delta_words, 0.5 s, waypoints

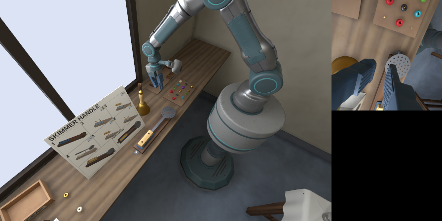R 3 680 675, 21 97 -15, 82 -25 -52, 19. Base. Camera 863, 4 81 59, 100 -5 0

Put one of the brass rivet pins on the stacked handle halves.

R right 40 down 29 away 184 tipnear 1 ccw 1 tipright 3
